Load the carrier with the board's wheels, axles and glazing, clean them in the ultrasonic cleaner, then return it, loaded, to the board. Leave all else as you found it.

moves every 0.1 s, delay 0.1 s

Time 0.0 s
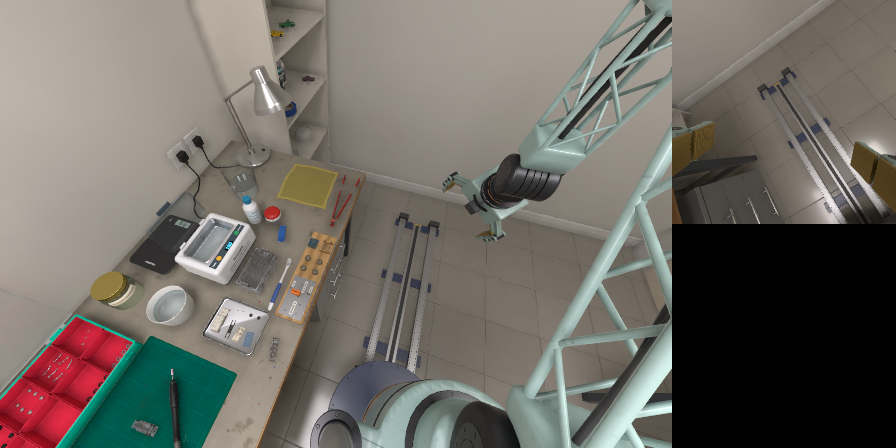C556 R605664377513590542550531419176e589471327

hold
R500499500
R500494500e500494500
R500488500e500488501
R500483500e500482501
R500479500e499479498
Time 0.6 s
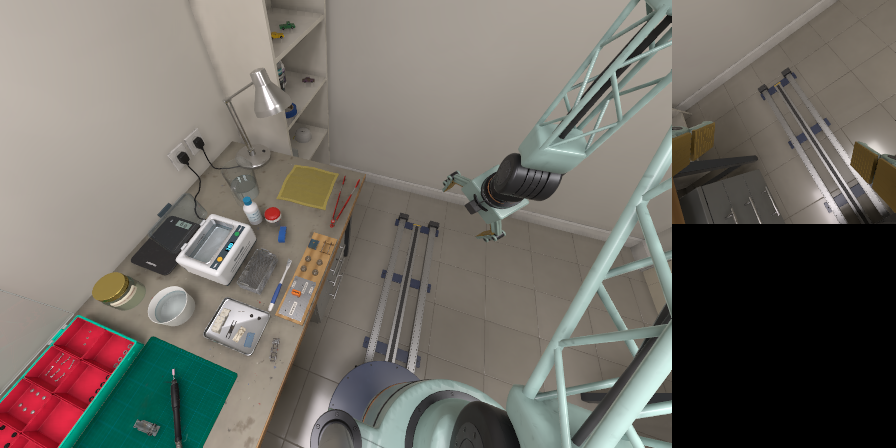C556 R605664377513590542550531419176e589471327

R500475500e498476495
R500477499e499477497
R500479500e500479499
R500481501e500481501
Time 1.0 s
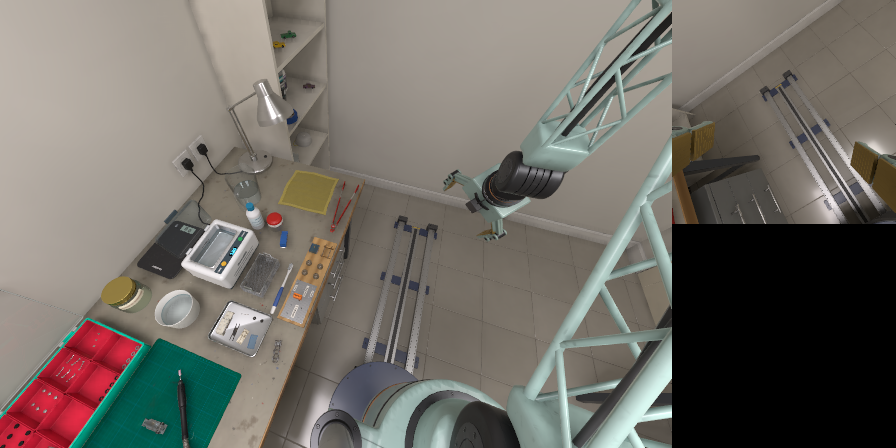C556 R605662376513590542550530419176e589468325

R500480500e500480501
R500480500e500480501
R500479500e500479500
R500479500e500479500
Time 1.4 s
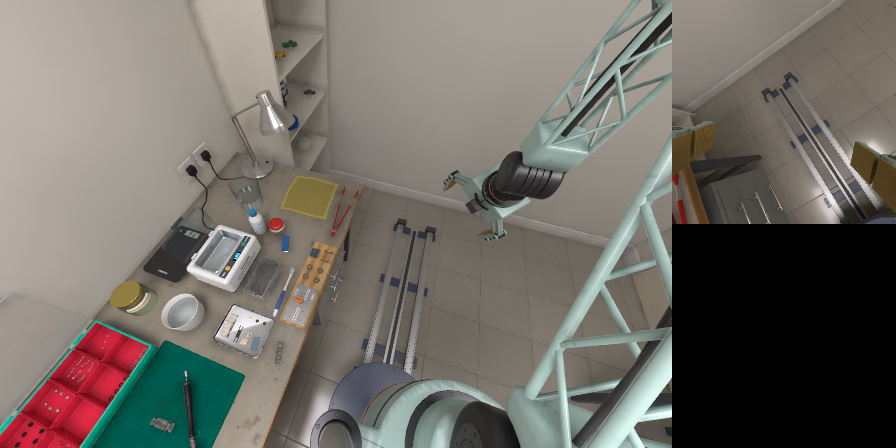C556 R605662377513590542550530419176e589469325

R500479500e500479500
R500480500e500480501
R500480500e500480500
R500481500e500481501
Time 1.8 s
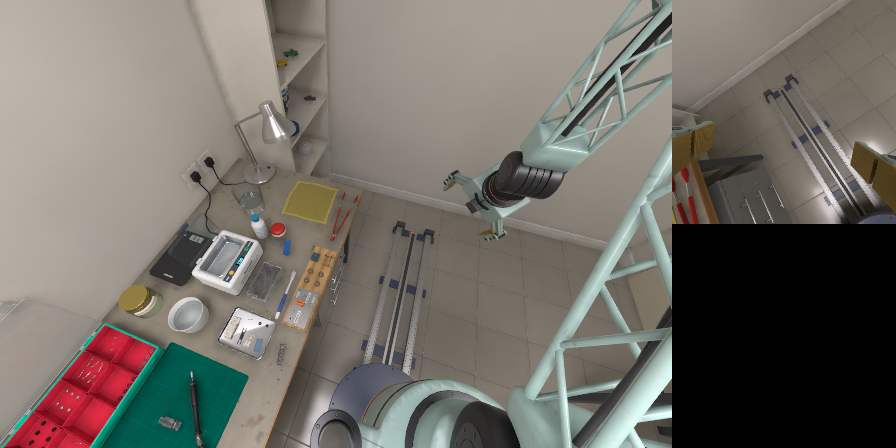C556 R605662377513590542550530419176e589468325

R500480500e500480500
R500479501e500479500
R500480500e501480501
R500484500e502484505
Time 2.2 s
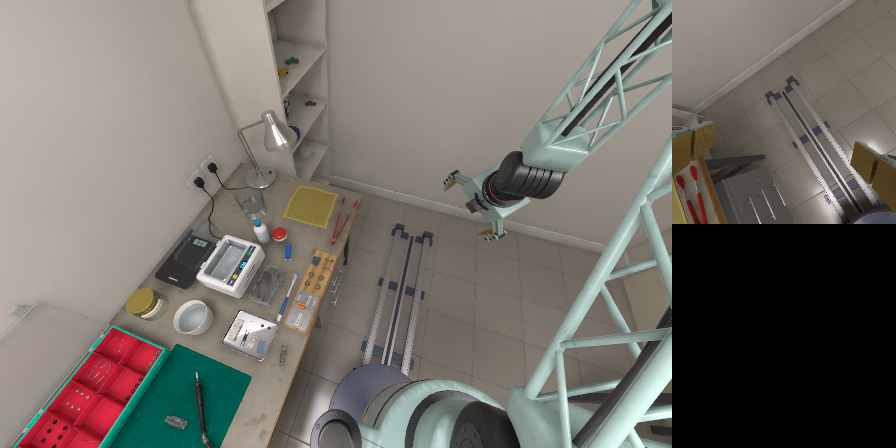C556 R605662377513590542550530419176e589469325

R500490500e502489506
hold
hold
hold
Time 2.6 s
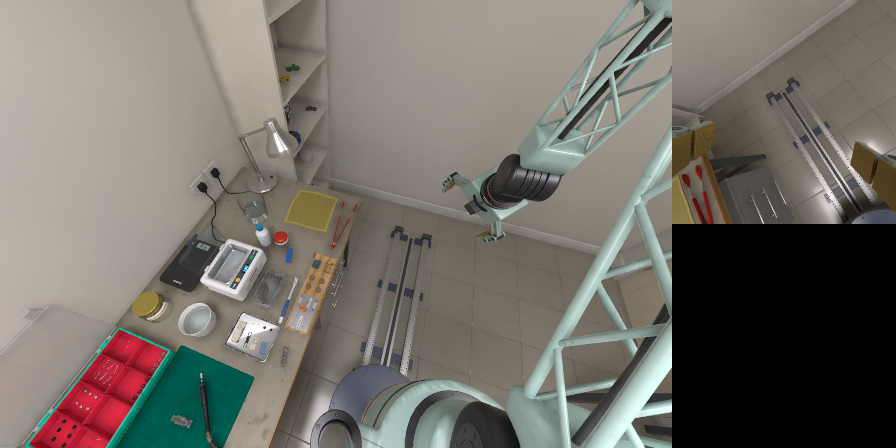C556 R605664377513590542550530419176e589471327

hold
hold
hold
B495500506
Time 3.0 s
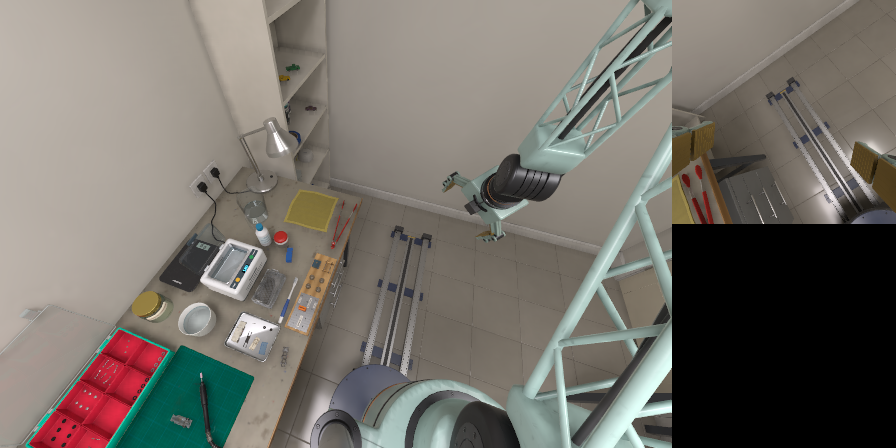C556 R605664377513590542550530419176e589471327

B485500516
B474500529
B463500541
B454501551
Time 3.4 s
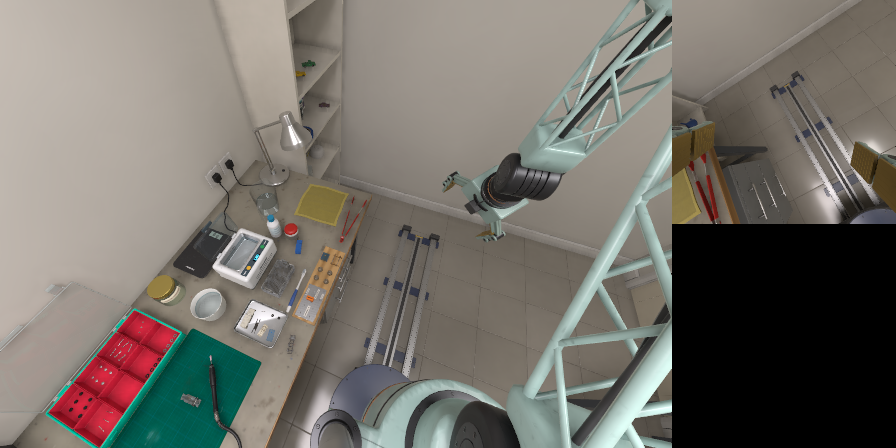C556 R605664377512590541550530419176e589471327

B448504559
B444507564
B442509567
B443512568
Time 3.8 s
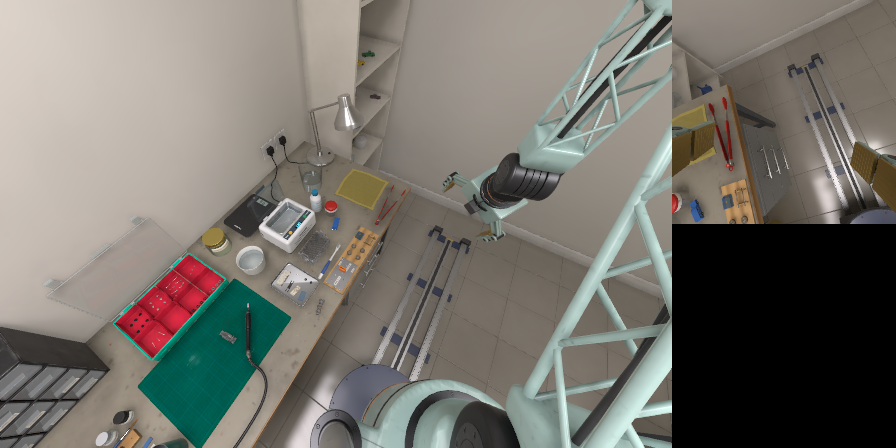C556 R605664377513590541550530419176e594471328

B446515567
B451516563
B458516556
B466515547
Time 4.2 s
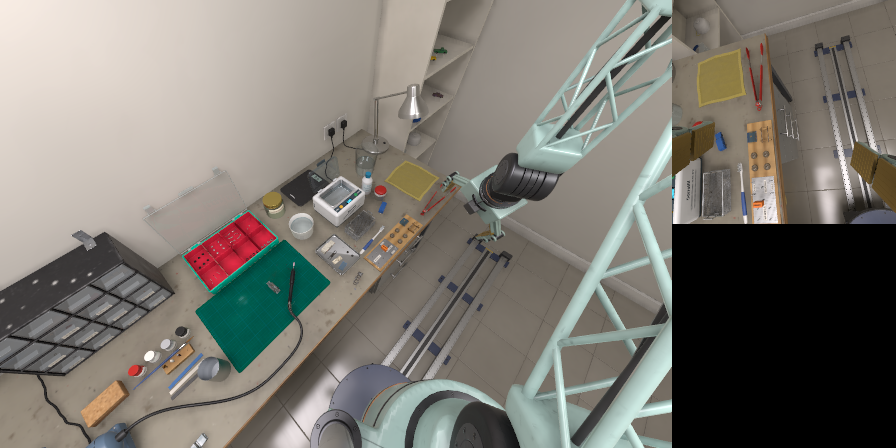C556 R605664377514590541550530419176e593471328

B475513536
B483509525
B492504513
hold
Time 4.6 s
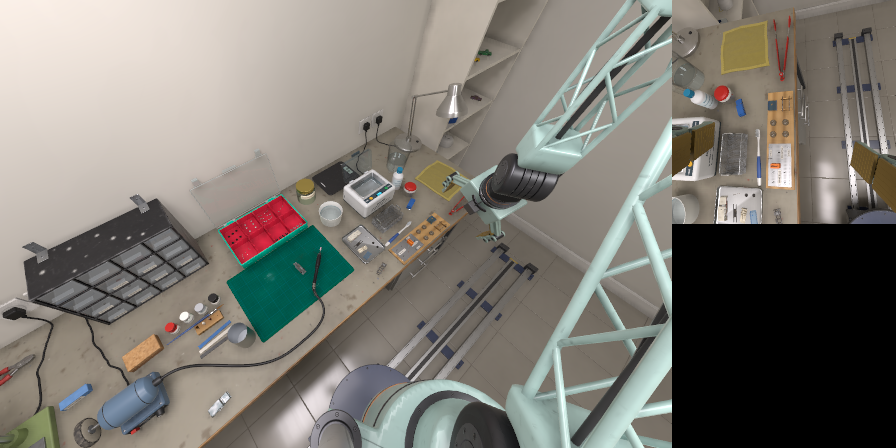C556 R605664377514590541550530419176e590471328

hold
hold
hold
hold
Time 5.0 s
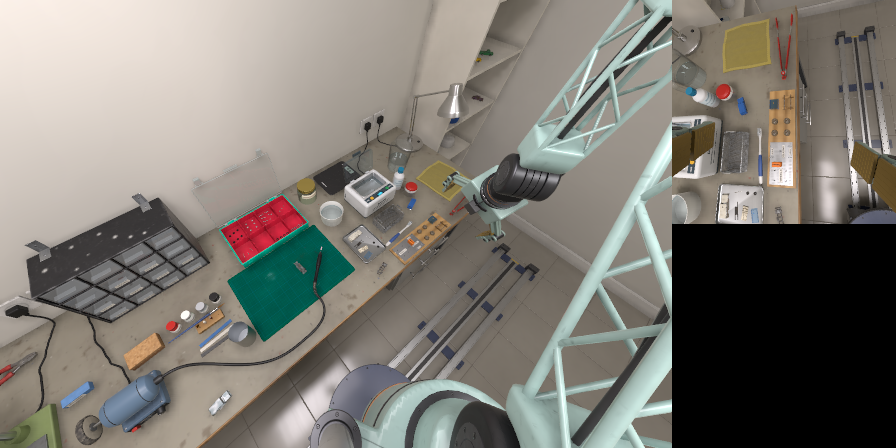C556 R605664377513590542550530419176e589471327

hold
hold
hold
R500500501499501502500
R499500502498501504500
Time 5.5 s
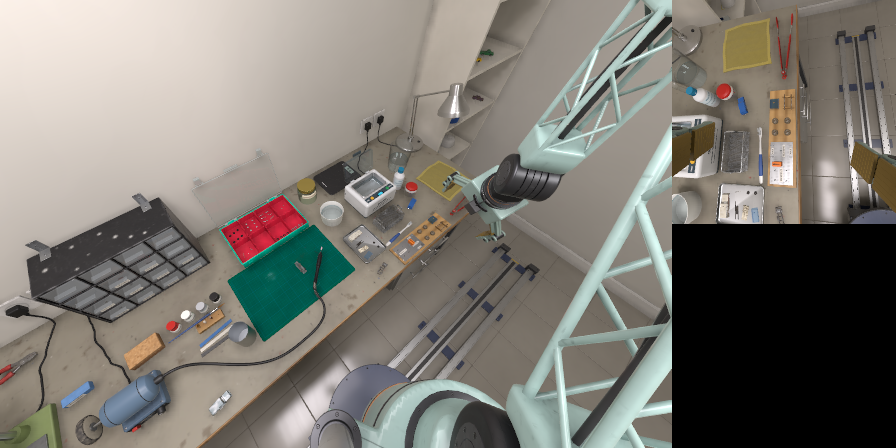C556 R605664377513590542550530419176e589471327

R499500503496501506500
R499501504495501507500
R499501504493501506500
R499501504493500504500
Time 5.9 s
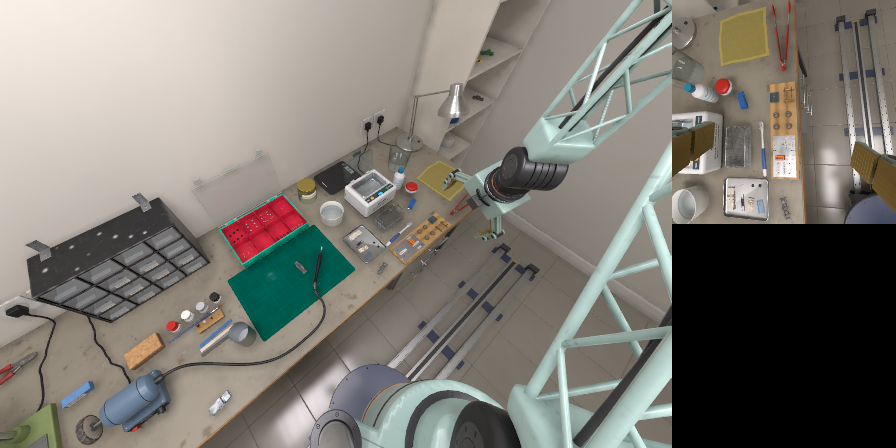C556 R605664378506593537546530416176e591470325

R499501505492500501500
R499503504491499498500
R498503504491499496500
R498502503494499496500
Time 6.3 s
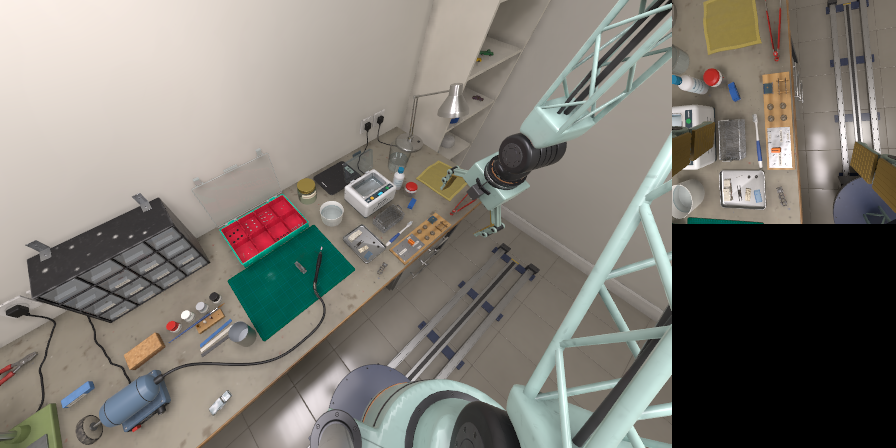C556 R604666380505597523546518413176e587471328

R500500502496499496500
R502500503498499496500
R501501503499499496500
R501501503499500495500
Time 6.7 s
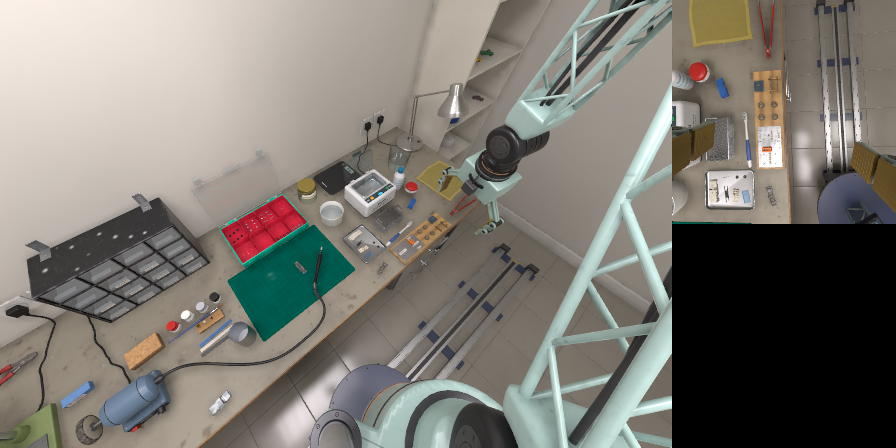C556 R604666380509598518548511413176e585472329

R501500502498500495500
R499501503498499495500
R499503503497498492500
R500505504497497488500
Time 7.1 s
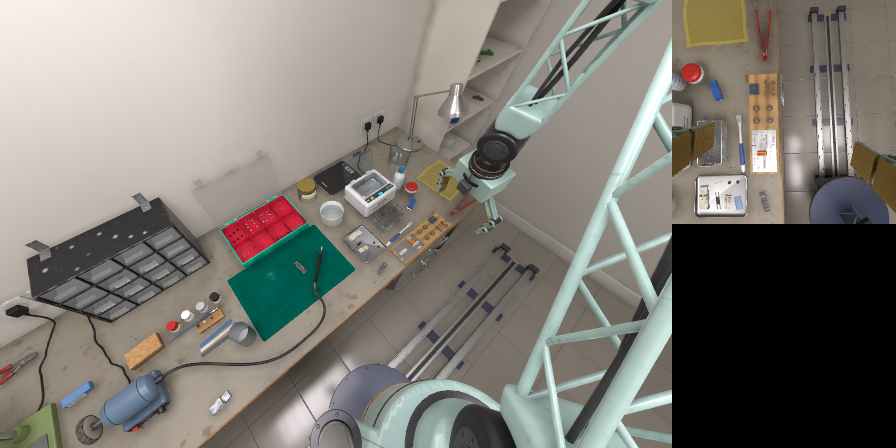C556 R604667381515598515549506413176e581473332

R499506505498497486500
R500507505499497486500
R499508505501496486500
R499512505503495485500
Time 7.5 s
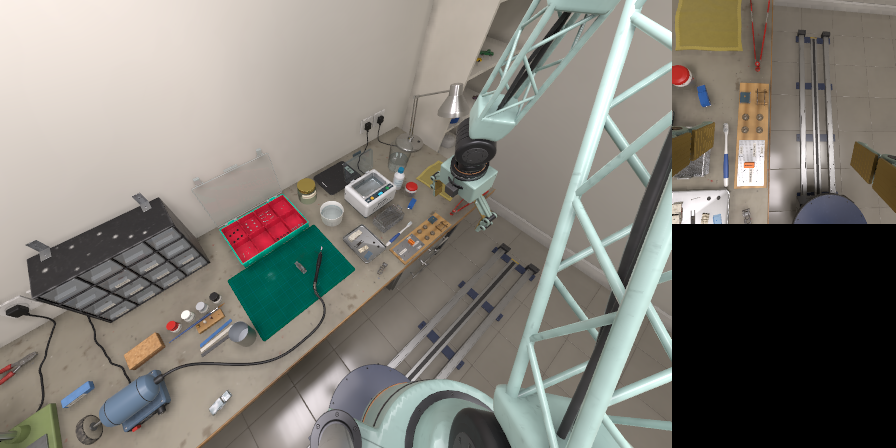C556 R604670383532594513553494416176e572477339

R499514506504495485500
R499517507506494485500
R499523507509493486500
R498528508511492488500
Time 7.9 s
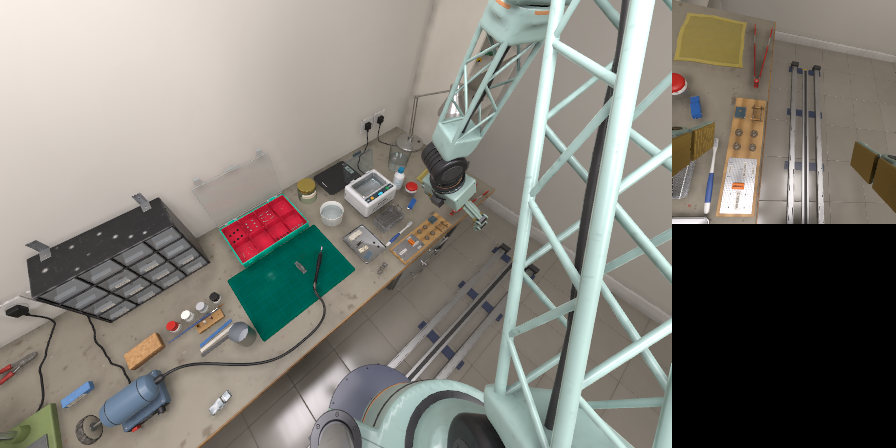C556 R604676386549585521558487419176e562487350

R497531509512492490500
R498534507512493493500
R498536507512494495500
R498537506511494496500
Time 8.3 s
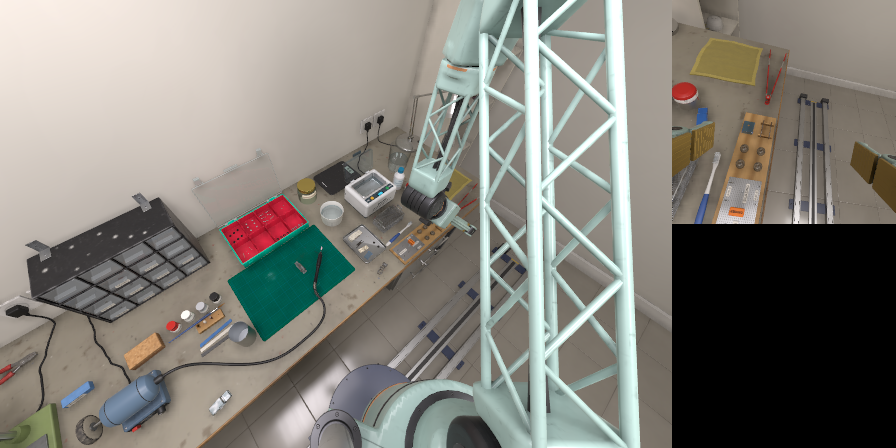C556 R603689390556573540564491424176e556510367

R498536505510494496500
R499530503508496497500
R500521501506497498500
R500511500
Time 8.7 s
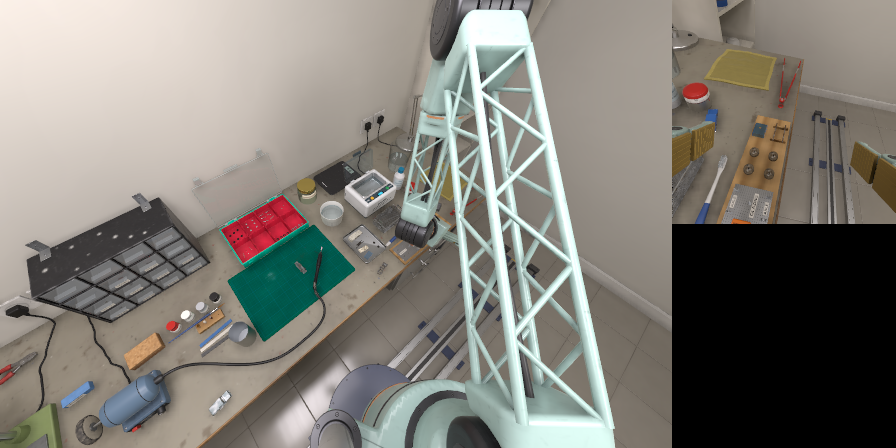C556 R602703392556563553569499428176e556536379

hold
hold
R501500499
hold
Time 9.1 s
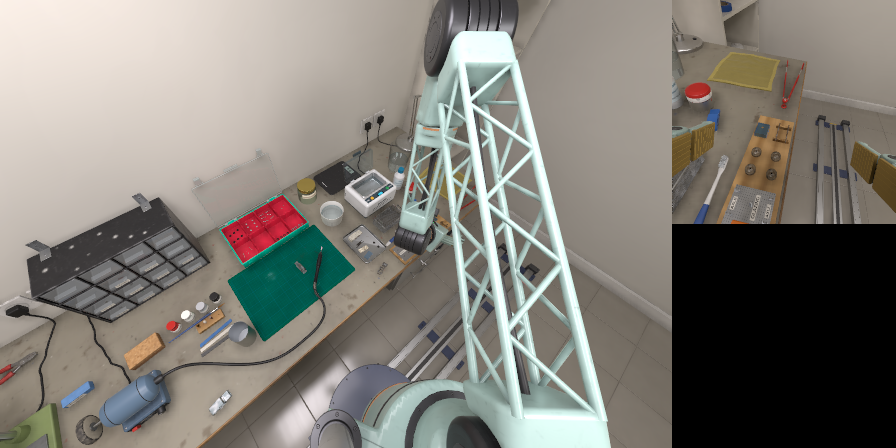C556 R602706393556561556571500429176e556542381

hold
R500503500500500500460
R500508501500500500460
R500514502500500500460
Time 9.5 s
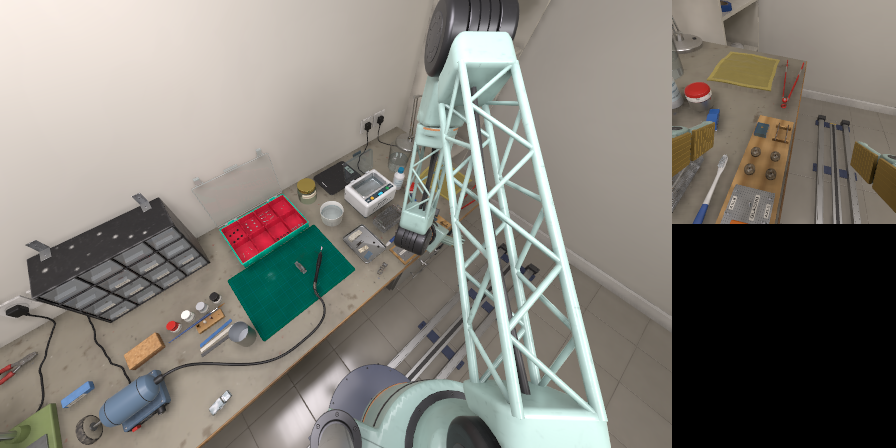C556 R602707393556561556571500429175e556542382

R499518503500501500460
R498522503500501500460
R498526503500500500460
R499527503500500500460
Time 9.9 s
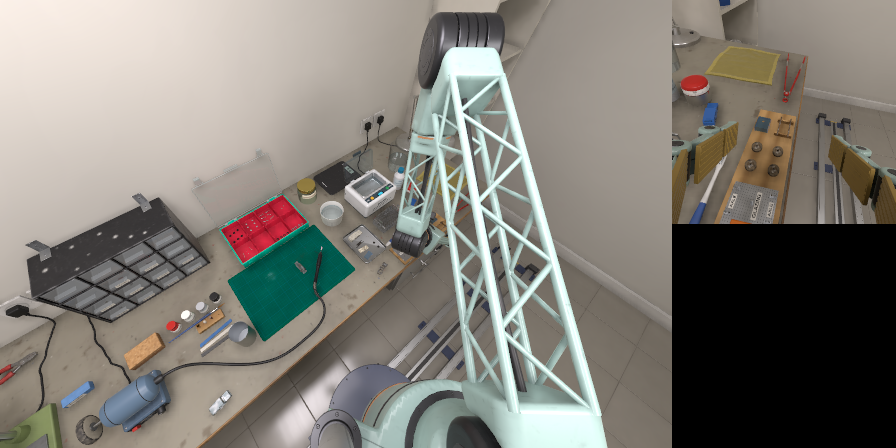C556 R602714394557561555570500428120e555550384

R499526503500500500460
R498523503500500501460
R499520503500500501460
R499515501499500500472
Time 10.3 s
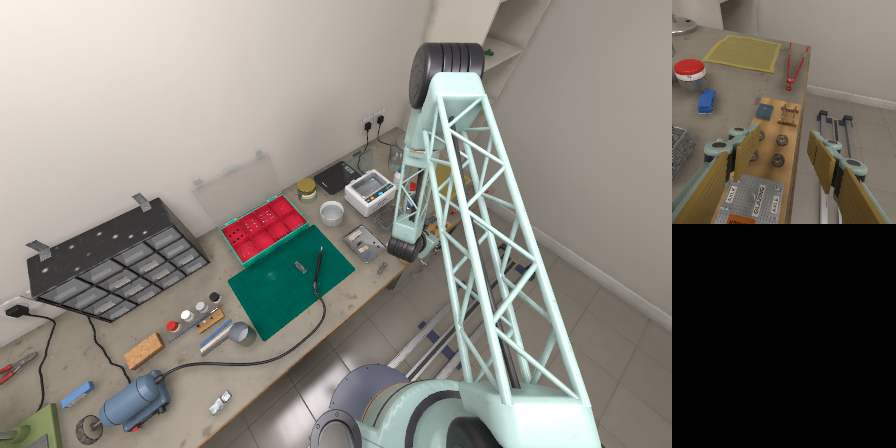C556 R602726395557561555570500428062e554562387

R499509501
R499504500500500501500
hold
hold
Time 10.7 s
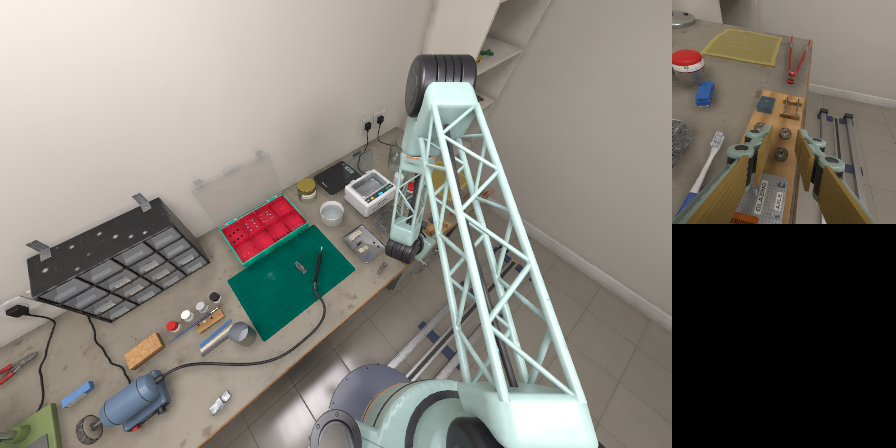C556 R601730396557561555569500428034e554567388

hold
R500503500
R500506500
R501509500
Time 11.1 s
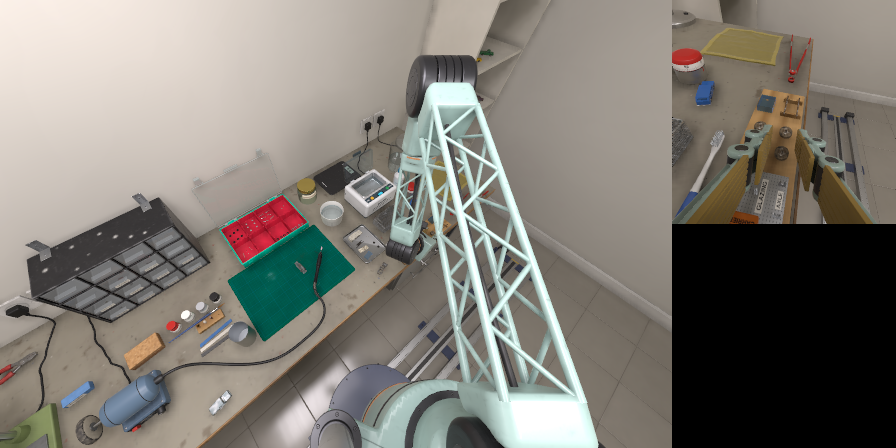C556 R601731396557562555569500428034e554567388

R501510500
R500509500
R499507500
hold
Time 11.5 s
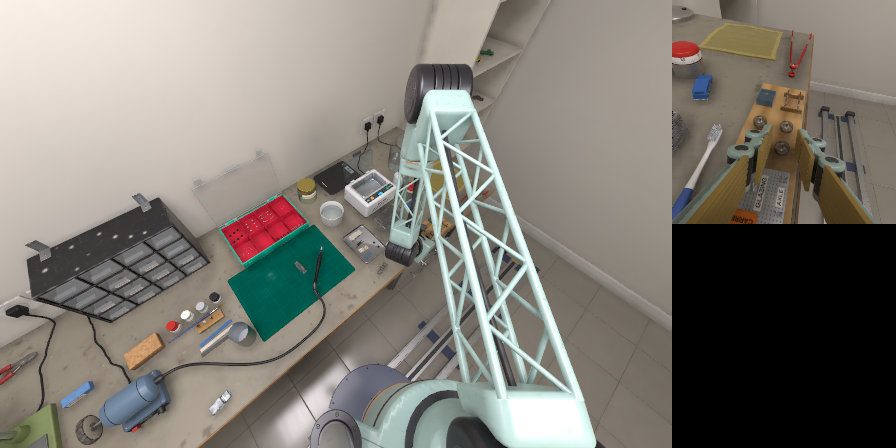C556 R601735396557561555569500428034e554571388

R500501500
R500500500500499500476
hold
hold
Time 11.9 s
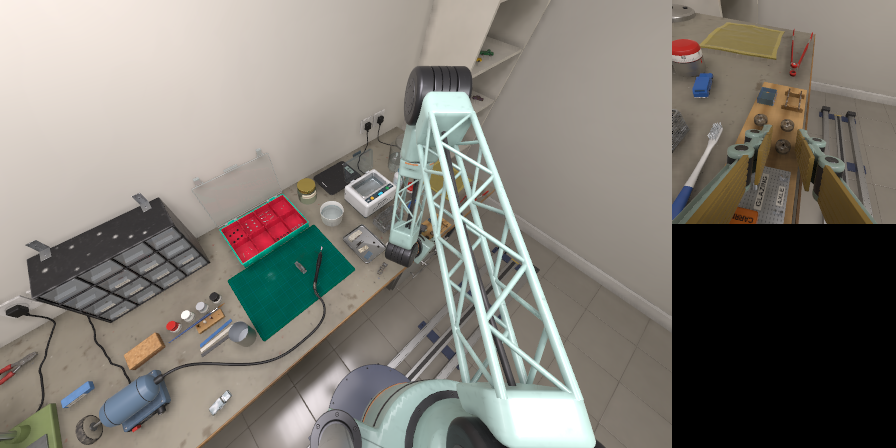C556 R601736396556561555570500428034e554572389

hold
hold
hold
R500499500
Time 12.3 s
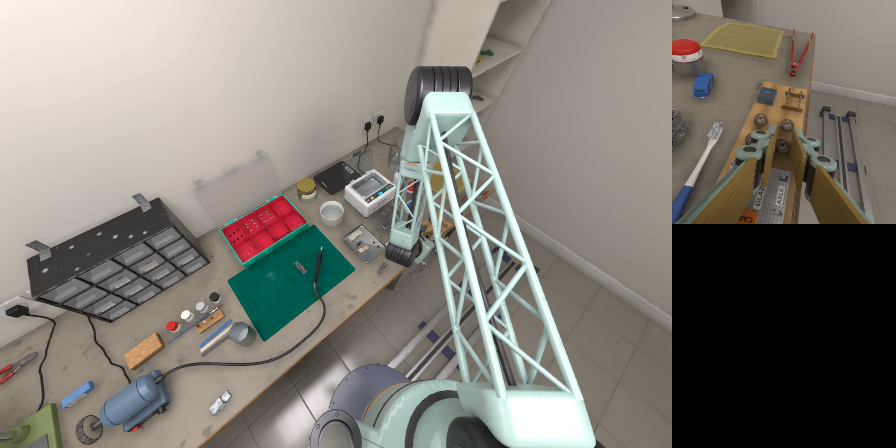C556 R601736396556561555570500429020e554572389

R500495500
R500489499
R495480496500498500500
R489475492500495500500
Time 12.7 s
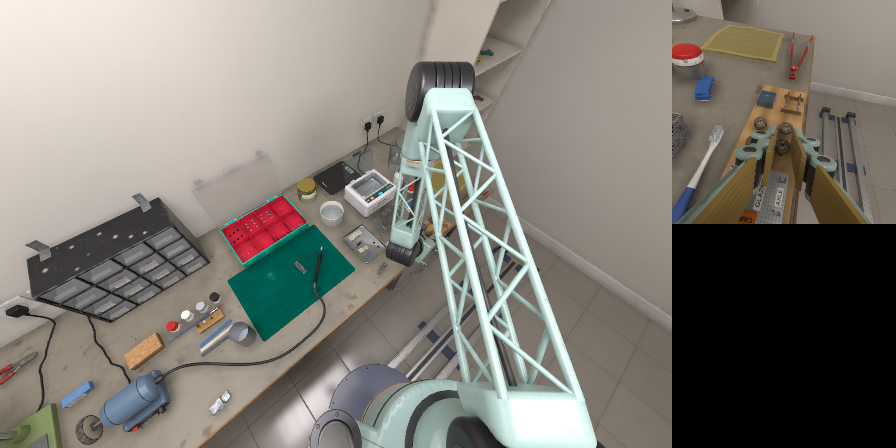C556 R601732395556562555570500429020e554570388

R478475483500490500500
R468480474500486500500
R462485470501487499500
R461491470501491499500
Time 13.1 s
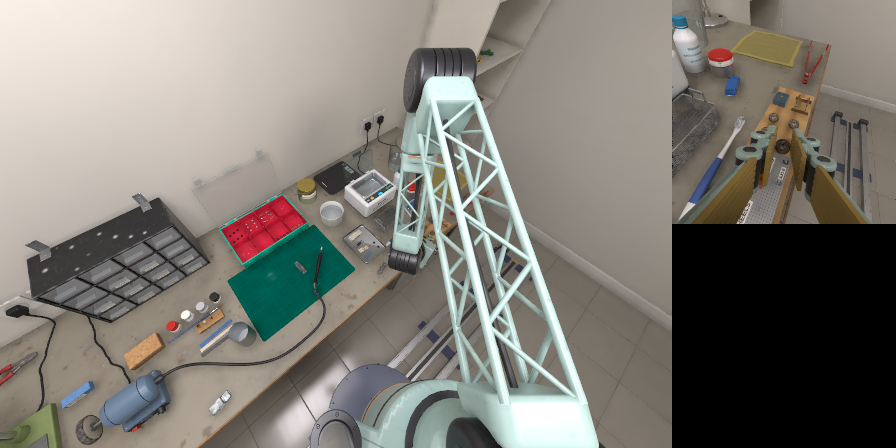C556 R588721385545562564582500442020e548565388

R465500473
R473510478501499500500
R486520489
R499526499
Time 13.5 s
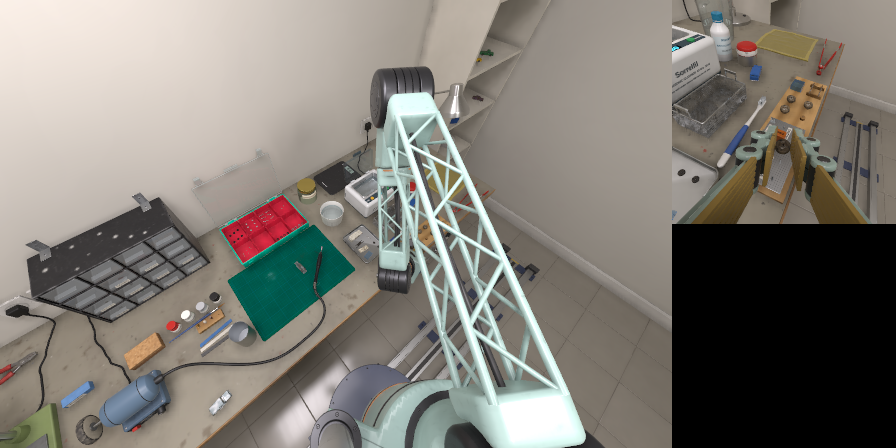C556 R577723376543562566584500446020e535573388

R504521503
R503512503
R502505501
hold
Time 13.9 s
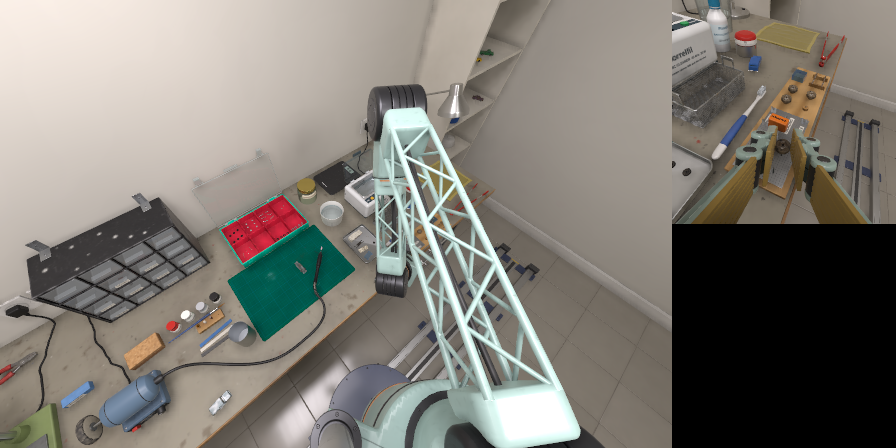C556 R578731377543561566584500445020e534582389

hold
hold
R500503500
R499506500
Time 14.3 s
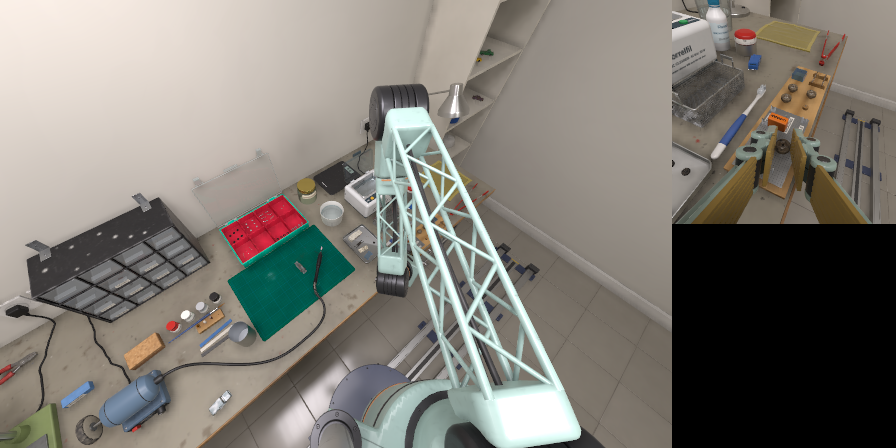C556 R578732377543562566584500445020e535583389

R499507500
R500507500
R500507500
R500506500
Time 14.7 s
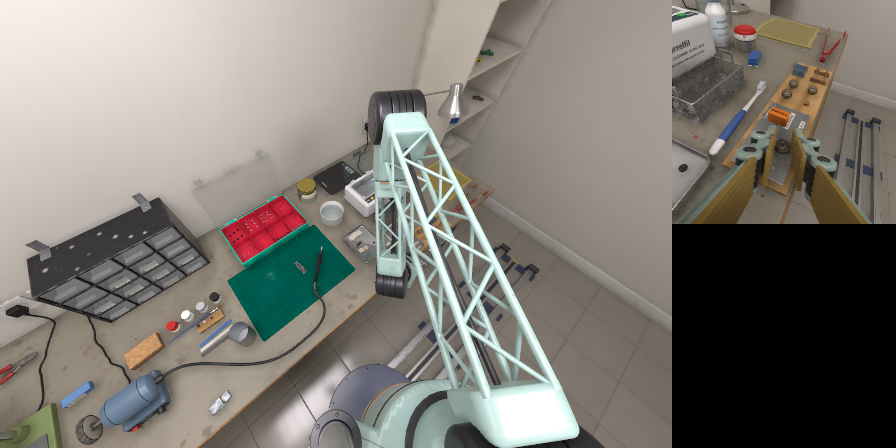C556 R578734377543562566584500445020e534585389

R500504500
hold
hold
hold
R500500500500500500510
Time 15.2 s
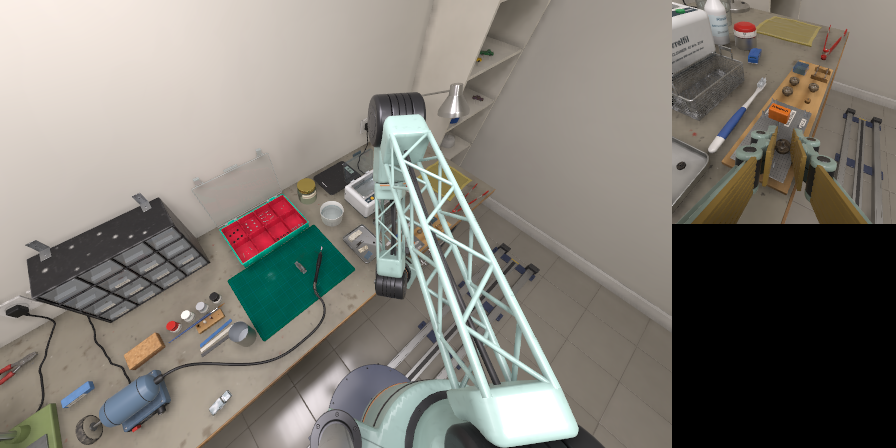C556 R578736377543562566584500445020e534587389

R500500500500500500505
hold
hold
hold
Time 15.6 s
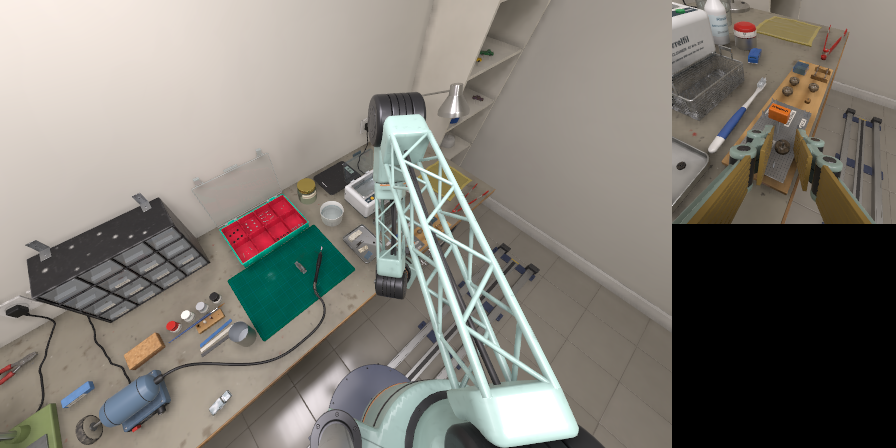C556 R578736377543562566584500445027e535587389

hold
R500497500
R500492500
R499486499
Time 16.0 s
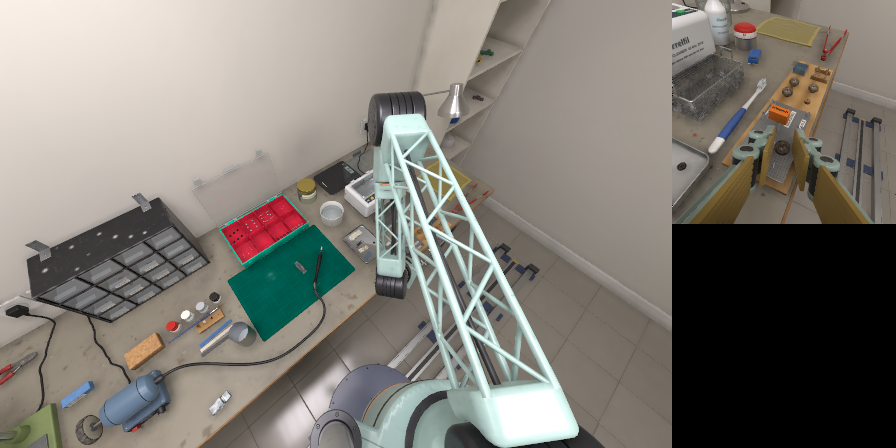C556 R578735377543562566584500445026e535587389

R497480498
R498474499500500500508
R501469500499502500500
R507474506498506501500
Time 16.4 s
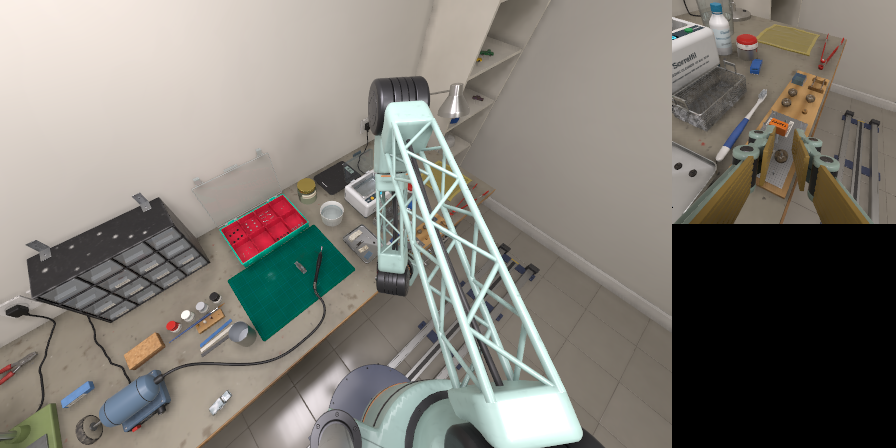C556 R577725376543562566584500445027e534578388

R514488512495511503500
R520499518494514505500
R523502520493515506500
R526504522493514505500
